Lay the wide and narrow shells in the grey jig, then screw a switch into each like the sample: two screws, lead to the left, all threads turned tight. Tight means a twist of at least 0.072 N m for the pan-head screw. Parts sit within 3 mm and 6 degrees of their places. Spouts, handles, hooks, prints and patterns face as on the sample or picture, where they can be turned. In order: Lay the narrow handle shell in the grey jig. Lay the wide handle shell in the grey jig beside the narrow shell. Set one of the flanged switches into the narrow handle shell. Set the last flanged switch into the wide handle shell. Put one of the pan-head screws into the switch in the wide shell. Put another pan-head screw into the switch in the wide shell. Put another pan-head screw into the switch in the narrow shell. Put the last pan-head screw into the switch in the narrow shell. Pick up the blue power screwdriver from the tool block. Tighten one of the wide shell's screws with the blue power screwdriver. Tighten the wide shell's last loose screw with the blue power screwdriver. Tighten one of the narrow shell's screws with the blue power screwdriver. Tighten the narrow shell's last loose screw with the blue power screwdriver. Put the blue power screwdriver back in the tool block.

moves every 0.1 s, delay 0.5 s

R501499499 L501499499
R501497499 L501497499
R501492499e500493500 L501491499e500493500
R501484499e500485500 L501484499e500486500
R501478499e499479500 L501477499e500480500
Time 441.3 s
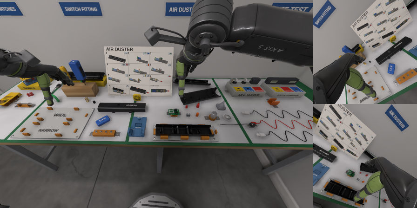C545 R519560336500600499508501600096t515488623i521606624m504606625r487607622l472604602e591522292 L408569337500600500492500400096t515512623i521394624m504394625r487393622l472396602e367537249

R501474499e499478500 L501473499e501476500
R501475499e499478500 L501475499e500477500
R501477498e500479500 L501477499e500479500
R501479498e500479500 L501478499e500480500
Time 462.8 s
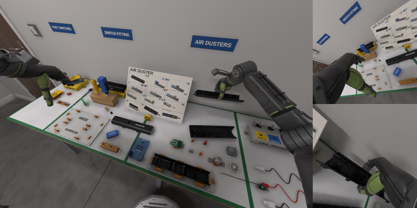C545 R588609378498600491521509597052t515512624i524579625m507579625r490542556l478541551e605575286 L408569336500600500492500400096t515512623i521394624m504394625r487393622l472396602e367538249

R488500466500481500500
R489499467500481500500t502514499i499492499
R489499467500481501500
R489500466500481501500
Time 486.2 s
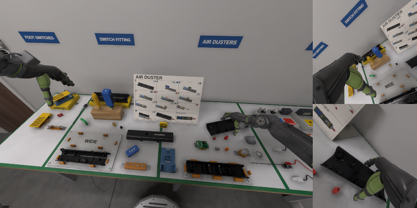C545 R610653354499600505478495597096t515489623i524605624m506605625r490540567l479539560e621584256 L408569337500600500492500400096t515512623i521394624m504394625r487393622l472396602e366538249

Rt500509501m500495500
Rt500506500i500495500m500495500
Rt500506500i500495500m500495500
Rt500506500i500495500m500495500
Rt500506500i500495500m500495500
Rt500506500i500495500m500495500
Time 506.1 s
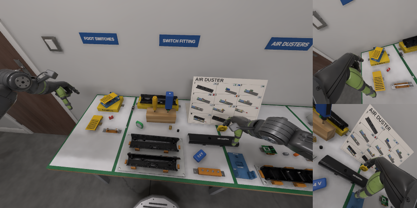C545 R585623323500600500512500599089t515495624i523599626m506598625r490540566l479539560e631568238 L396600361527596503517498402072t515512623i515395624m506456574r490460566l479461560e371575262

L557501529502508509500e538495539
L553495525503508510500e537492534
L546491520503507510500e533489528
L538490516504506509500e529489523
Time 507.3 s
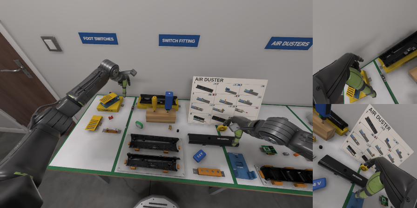C545 R585623323500600500512500599089t515495624i523599626m506598625r490540566l479539560e630567238 L453611396501600499492499400072t515512623i515395624m506456574r490460566l479461560e412579307

hold
L499499498
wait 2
L499500498t500499500i500503501
L499508498t500488501i500516501
L499518499t500487501
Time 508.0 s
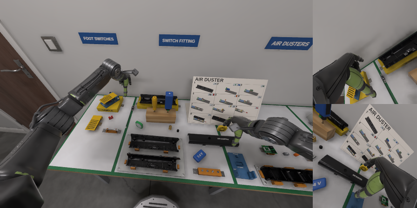C545 R585623323500600500512500599089t515495624i523599626m506598625r490540566l479539560e630567238 L454610396500600500492500400072t515512623i515395624m506456574r490460566l479461560e413578308

L499527499500501500500t500486501i500512500
L499532499t500487500i500512500
L499537498t500487500i500513500
L499539498t500488500i500512500
L500536499t500489500i500512500
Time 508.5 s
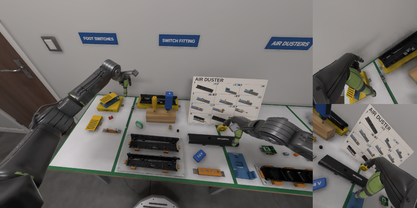C545 R585624323500600500512500599089t515495624i523599626m506598625r490540566l479539560e630567238 L454611396500600500492500400069t515511623i515397625m506456574r490460566l479461560e413579307

L499531499501500500500t500491500i500505500
L499523498t500491500i500505500
L499516498t500497499i500507499r500499499l500500499
L499508499t501484496i502522494m500500498r500500498l500500498
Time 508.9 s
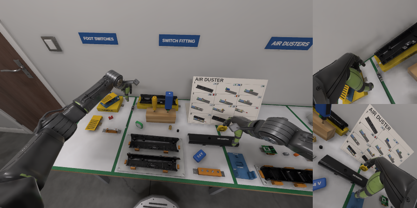C545 R585624323500600500512500599089t515495624i523599626m506598625r490540566l479539560e630567238 L454626396500600499491499400037t515490624i515420625m506456574r490460566l479461560e414585305

Lt500495499i500505499m501500500r500500499l501500500
Lt501483496i502512496m500500498r500500498l500500499
Lt499506502i498488503m500500501r500500501l500500501
L500500499
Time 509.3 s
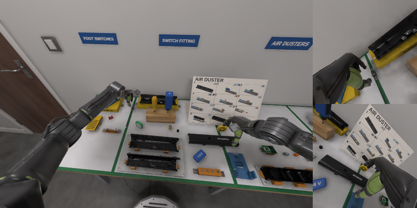C545 R585624323500600500512500599089t515495624i523599626m506598625r490540566l479539560e630567238 L454640396500600500491500400020t515478625i515429625m506457574r490460566l479461560e416591303

L501506501
L503512503500499500500i500496501
L504513503
L503511503
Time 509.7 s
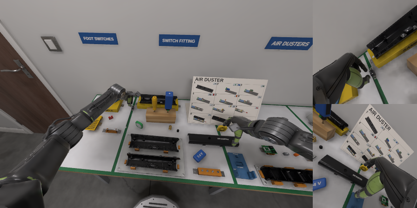C545 R585623323500600500512500599089t515495624i523599626m506598625r490540566l479539560e630567238 L454643396500600500491500400004t516468622i516442623m507457573r490460565l479461559e417592303

L501510501
L499508500500499500500
L499507499
L500506499
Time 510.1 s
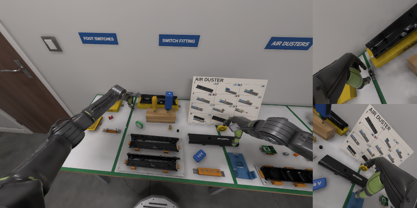C545 R585623323500600500512500599089t515495624i523599626m506598625r490540566l479539560e630567238 L455646397500600500492500400014t515473624i515433625m506457574r490460566l479461560e419592303

hold
L499504498500500500500
Lt501500500
hold
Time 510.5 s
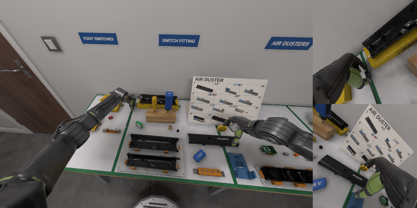C545 R585624323500600500512500599089t515495624i523599626m506598625r490540566l479539560e630567238 L455651398500600500492500400015t515474624i515432626m506457574r490460566l479461560e423593304

hold
L499502498t501495500i500505500
L499500498
Li500506500e498497501
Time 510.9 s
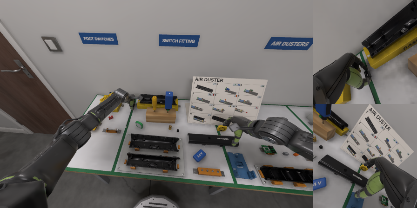C545 R585624323500600500512500599089t515495624i523599626m506598625r490540566l479539560e630567238 L456651399500600501493501400015t514474624i515433625m506457574r490460566l479461560e423593304

Lt500502500i500506500
Lt500498499i500503499
Lt500492498i501507497m500500498r500499498l500500499
L499499498t501486497i502511496m500500497r500500497l501500497
L499494498i502512496m500500497r500500497
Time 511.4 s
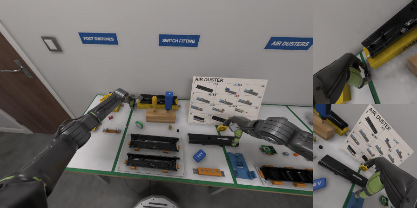C545 R585624323500600500512500599089t515495624i523599626m506598625r490540566l479539560e630568238 L456651398500600500493500400011t515472624i515436626m506457574r490460566l479461560e423593304

L499488498m500500497r500500497l501499497
L500482497500502500500m500500497r500500497
L500479495500504500500m500500497r500500497l500500498
L502472491500507500500m500500497r500500497l500500498
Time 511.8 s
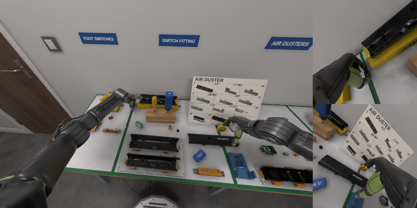C545 R585624323500600500512500599089t515495624i523599626m506598625r490540566l479539560e630567238 L456651398500600500493500400009t515471624i515438625m506456573r490460565l479461559e423593304

L503465487500510499500
L503457485500512499500m500500497r500499497l500499498
L504452483500514500500
L506452478499515500500m500500497l500499498
